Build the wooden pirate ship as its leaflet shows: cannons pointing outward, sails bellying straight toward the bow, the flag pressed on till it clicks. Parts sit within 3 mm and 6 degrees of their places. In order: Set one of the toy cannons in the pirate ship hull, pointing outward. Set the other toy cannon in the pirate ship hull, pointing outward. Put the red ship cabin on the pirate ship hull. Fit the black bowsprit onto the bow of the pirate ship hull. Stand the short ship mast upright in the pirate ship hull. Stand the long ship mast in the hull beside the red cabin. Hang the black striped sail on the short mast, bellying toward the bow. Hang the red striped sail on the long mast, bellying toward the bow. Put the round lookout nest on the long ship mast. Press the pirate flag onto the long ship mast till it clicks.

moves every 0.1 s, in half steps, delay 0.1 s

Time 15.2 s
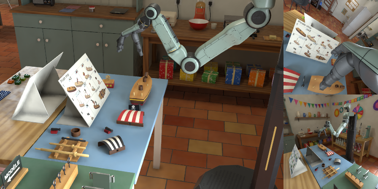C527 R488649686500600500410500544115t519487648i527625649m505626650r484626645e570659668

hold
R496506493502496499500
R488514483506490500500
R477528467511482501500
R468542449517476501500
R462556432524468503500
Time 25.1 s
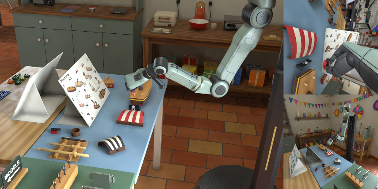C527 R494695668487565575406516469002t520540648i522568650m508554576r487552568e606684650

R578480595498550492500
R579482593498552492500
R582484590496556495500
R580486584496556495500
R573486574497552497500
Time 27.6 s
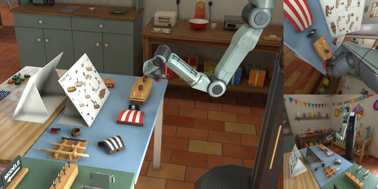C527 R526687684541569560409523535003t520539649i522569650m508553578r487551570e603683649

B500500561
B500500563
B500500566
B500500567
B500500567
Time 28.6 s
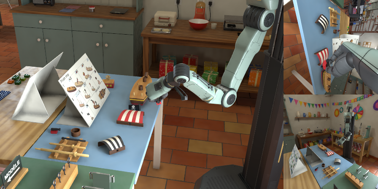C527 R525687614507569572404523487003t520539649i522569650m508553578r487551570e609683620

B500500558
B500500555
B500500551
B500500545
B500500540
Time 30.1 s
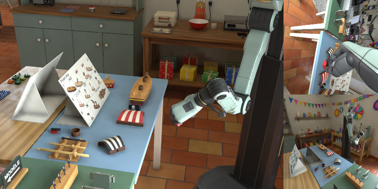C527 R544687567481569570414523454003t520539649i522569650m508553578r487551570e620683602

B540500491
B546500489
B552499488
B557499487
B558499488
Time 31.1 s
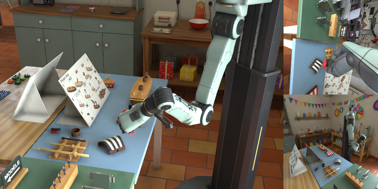C527 R489687548487569571411523462003t520539649i522569650m508553579r487551570e569683576

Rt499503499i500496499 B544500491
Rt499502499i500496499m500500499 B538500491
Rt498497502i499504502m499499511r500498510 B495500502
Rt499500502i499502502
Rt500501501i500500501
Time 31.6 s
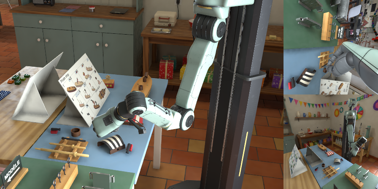C527 R469689541491568572410525464000t520544647i522563649m508553581r487550572e552683569

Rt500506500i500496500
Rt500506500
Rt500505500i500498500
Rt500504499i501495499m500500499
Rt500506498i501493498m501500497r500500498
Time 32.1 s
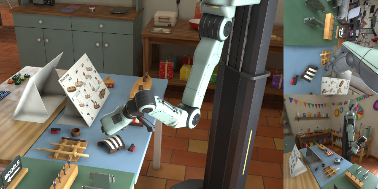C527 R475688543489569572410524463000t519548649i522564651m507552590r487549579e555683570

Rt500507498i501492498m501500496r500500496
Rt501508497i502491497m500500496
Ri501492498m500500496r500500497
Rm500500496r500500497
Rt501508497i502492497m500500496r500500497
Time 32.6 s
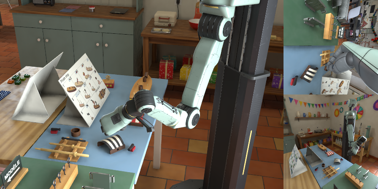C527 R475687543489569572410523463000t519548649i523563650m508552584r487549575e555683570

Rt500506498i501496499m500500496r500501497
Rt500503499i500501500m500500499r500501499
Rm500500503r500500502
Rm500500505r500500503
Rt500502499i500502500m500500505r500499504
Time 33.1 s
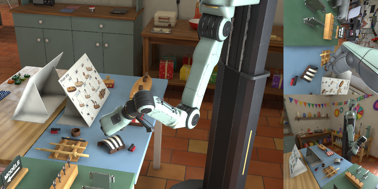C527 R475687543489569572410523463000t519546649i523561650m508552581r487549573e555683570

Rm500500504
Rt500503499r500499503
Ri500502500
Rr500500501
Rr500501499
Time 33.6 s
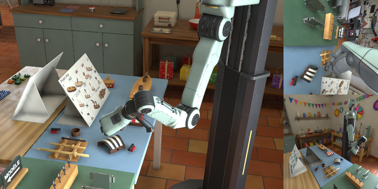C527 R475687543489569572410523463000t519545649i523561650m508552587r487548578e555683570

hold
Rm500500499
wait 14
Rt500503498
hold
Rt500504498i500502500
Rt500505499i500501500m500500499r500500499
Rt500505499m500500498r500500498 B493500500
Ri500502500m500500497r500500497 B481500500
B469500501
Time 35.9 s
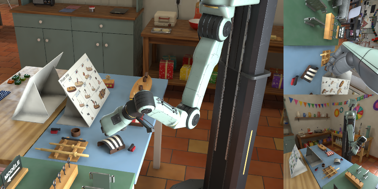C527 R477688544489569572410524463000t519545648i524560650m508552585r487549575e556683571

B459500501
Ri500502500m500500499 B451500501
B447500501
Rt500504498 B448500501
B452500501
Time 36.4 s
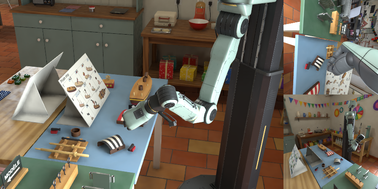C527 R500687555488569572410523463000t519545648i524560650m508552583r487549574e577683581

Ri500503500 B458500501
Rt500504499 B468500501
B481500501
hold
hold
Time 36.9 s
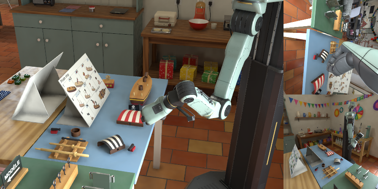C527 R516687563488569571410523462000t519545648i524560650m508552582r487549574e594684591

hold
hold
hold
R489504504492502500500t500503499i501504501
R469512508484504501500t500497500i500510502m500500502r500500502
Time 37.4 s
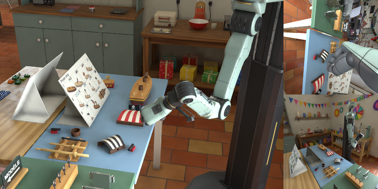C527 R515687563488569571410523463000t519545648i524560650m508552582r487549574e594683591

R452516515475508499500t500488500i498521503m500500505r500499504
R442520522465512500500t500484500i498522502m500500507r500499506
R434526531454516501500t500488500i497521501
R432530538449518503500t500495500i497511499
R438532542445520504500t500500501i498501498
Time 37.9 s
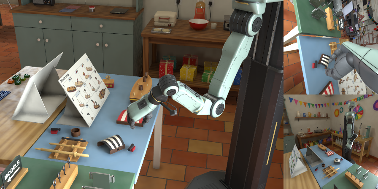C527 R500694568495588547406512468019t519530648i522583653m508552590r487548580e589683596

R449532545445520506500t500501500
R464532545445522506500t500502500
R477532547445524506500
R490532549445526506500
R505536549447528506500
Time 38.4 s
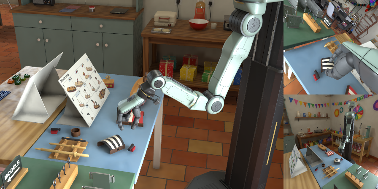C527 R489703578496600498401496487016t519531648i521582651m508552590r487548580e591687610

R520540546449528505500
R531540545449530505500t501501501
R536536541451532505500
R539532538453532504500
R535528533458530505500t500501500
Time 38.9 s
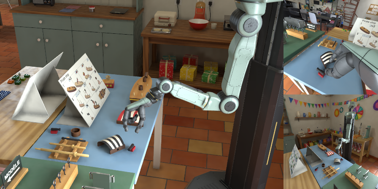C527 R495713588486588454402494518016t520532649i521582651m508552590r487548580e613692621

R529528525464526505500
R521530514470522503500
R514532506477518501500
R506530498487510500500
R500524494494504502500
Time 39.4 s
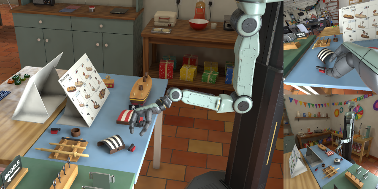C527 R501720592472570435408500539015t520533649i521582651m508552590r487548580e631691622

R500512494
R501504497
hold
hold
hold
R493506492
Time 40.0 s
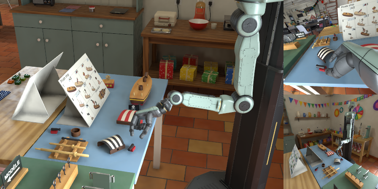C527 R501722591471569434408500540015t520533649i521582651m508552590r487548580e632691622

R486514483499498498500
R483520480
R485522479501498497500
R488520481501498497500
R489518485
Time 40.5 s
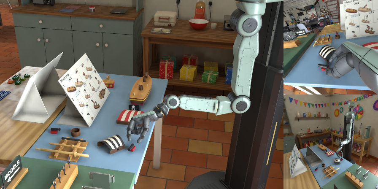C527 R497727586473570434408501539015t520533649i521582651m508552590r487548580e628692622

R491516486
R493514485
R495510489
R498508492
R498506494
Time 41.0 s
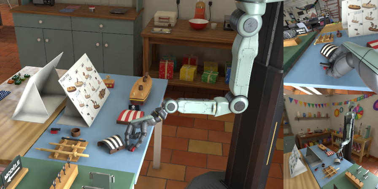C527 R495731583474570434408502538015t520533649i521582651m508552590r487548580e625692622

hold
R499502498
hold
R500500500
hold
Rt500503500i500498500
Rt500506500i500494500
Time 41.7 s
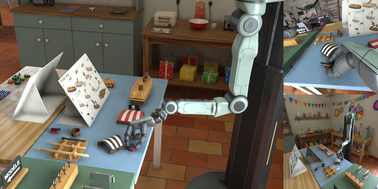C527 R495732582474570434408502538015t520533649i521582651m508552590r487548580e625692622

hold
Rt500506500i501494500
Rt500502499i501497499
Rt500505498i501494498m500500498r500500499
Rt500509497i501490497m500499496r500500496
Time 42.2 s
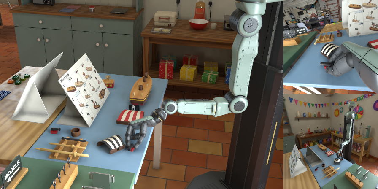C527 R495732582474570434408502538007t520538649i521577651m508552590r487548580e625692622

Rt501512497i501488497
Rt500509497i501491497m500500496r500500496
Rt500506498i501495498m500500496r500500497
Rt500507498i501492498m500500496r500500497
Rt500508498i501491498m500500496r500500497
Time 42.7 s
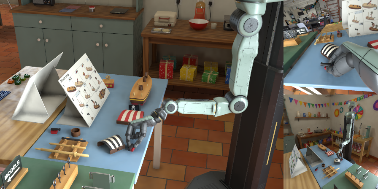C527 R495731582473570433408501538001t521541648i522572649m508552584r487548575e625692622

Rt500509497i501490497m500500496r500501497
R500502500t500511497i502490497m500500496r500501497
R500496500
R500486500i501490497m500501498r500501498
R499466498
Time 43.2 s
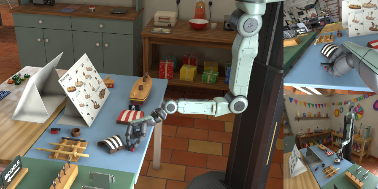C527 R495731582474570434408502538001t520542648i522571650m508552578r487549570e625692622

R499448504
R495438533500508500500i502489496m500501499r500502498
R490436564500518500500
R488448591501524497500
R490460610501530497500
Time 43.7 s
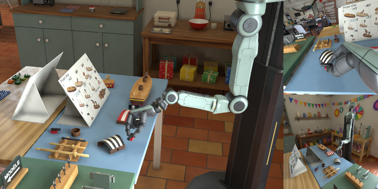C527 R494717589469570436411501545002t520542648i522571649m508554576r487552567e625692622

R494466617501534497500
R501470619501534497500
R505474620501536497500
R508478621501536497500
R508480621502536499500
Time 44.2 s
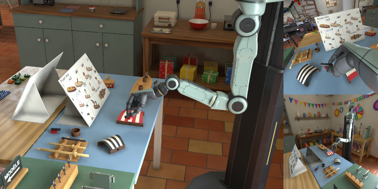C527 R492708621453571448428504570002t519542648i522571649m508554576r487552567e625692621

R508484621502538499500
R509488623502538499500
R509492623502538499500
R509496623502538499500
R508498621502538499500t502511497i501490497
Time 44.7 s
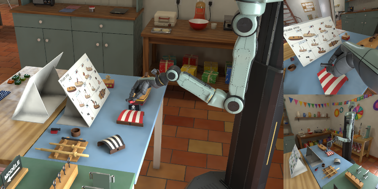C527 R494703656438571467456504590002t519542648i522571649m508554576r487552567e622692621

R509502623503536501500
R509502623503536501500
R510504622503536501500
R510506622503534501500
R514508621503534501500
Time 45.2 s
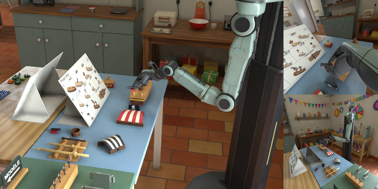C527 R496703690430570489487503599002t520542648i521571650m508554576r487552567e614692626

R520508619504534501500
R523510608504530501500
R524512593505526503500
R521518575505522503500
R518522557503518501500
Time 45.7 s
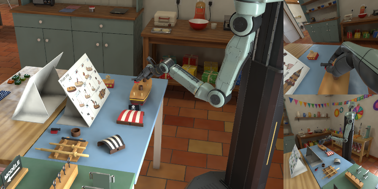C527 R501706722428569510515501599002t520542648i521571650m508554576r487552567e606690633

R513522536
R507520517502506499500
R502512506
R500506500
hold
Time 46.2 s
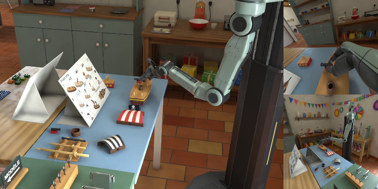C527 R504711731429568517524500597002t520542648i521571650m508554576r487552567e605690636

hold
R500498500
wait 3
R498502501
R495504504501500502500
R493504504501502502500
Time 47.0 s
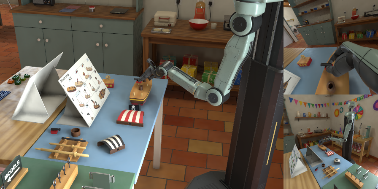C527 R503711731429568517524500597002t520542648i521571650m508554576r487552567e604690636

R493506504501502502500
R496508501
R500508500
R500508500
R500510500
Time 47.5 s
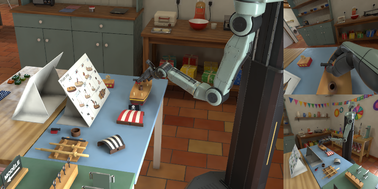C527 R502713732428567518525500597002t520542648i521571650m508554576r487552567e604689636

R500510500
R502510499
R502508499
R500506500
hold
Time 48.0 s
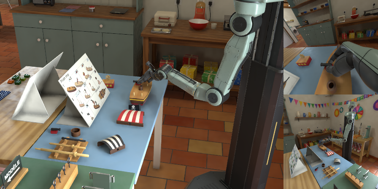C527 R502716732428567518525500597002t520542648i521571650m508554576r487552567e604690636

hold
Rt502509498i501491498
Rt501503499i501497499
Rt500499500i500500499
Ri500501500
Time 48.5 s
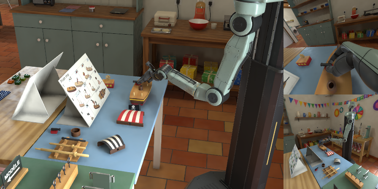C527 R502716732428567518525500597002t520541648i521572650m508554576r487552567e604690636

Rt500499500
Rt500499500i500501500
Rt500497500i500502500
Rt500493500i499506500m500500502r500499503
Rm500501505r500498506
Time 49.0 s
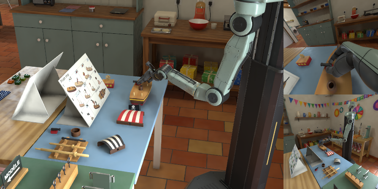C527 R502716732428567518525500597007t520538648i521575650m508554576r487552567e604690636

Ri499503500m500499505r500499506
Rm500498509r500499507
R506496498m500499507r500499506
R511490496t499500500m499501504r500498505
R521480494m499500503
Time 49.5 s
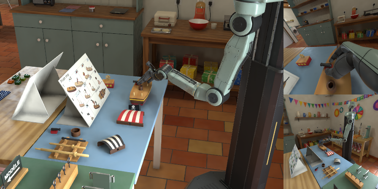C527 R503715731428567518525500597014t520533648i520579650m508552587r487549578e604690636

R530470489m500500502
R523460466500496500500m500500502
R510458438499492498500
R492462413497488499500m500500501
R476468396497486497500
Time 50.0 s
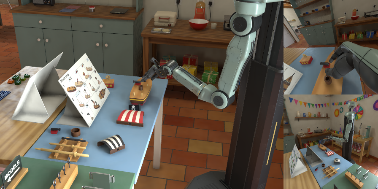C527 R508706721428568516521500598014t519533648i520579650m508553589r487548579e610691631

R474472389499484496500
R475472386499482496500
R481474384497482497500
R485474383496482499500
R487478383496482499500
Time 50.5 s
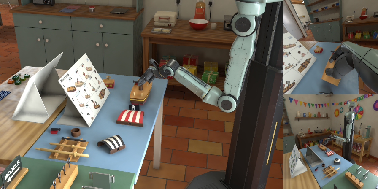C527 R503698690429570505507501600013t519533648i520579650m508552589r487548579e616692624

R486482381497482497500
R484486381497482497500
R482490382497480497500
R484494381496480499500
R486498381496480499500
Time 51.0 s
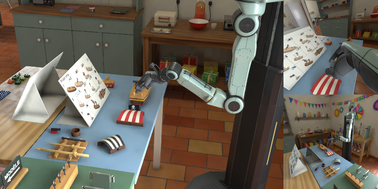C527 R499694657431572492491502600013t519533648i520579650m508552589r487548579e621692621

R486500381497480497500
R488502380497480497500
R490504380497482499500
R493506383497482499500
R498506392497482499500
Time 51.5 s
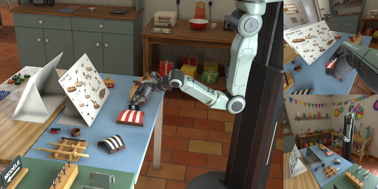C527 R497694624434573481476504597013t519533648i520579650m508552589r487548579e621692622

R500506404497484499500
R501506422497488499500
R502506439498490501500
R501504456498492501500
R501502470498494501500
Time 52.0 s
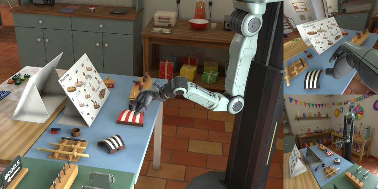C527 R498696602437573473465504594013t519533648i520579650m508552589r487548579e619692621

R502500485
hold
hold
hold
B502500499
B511500494
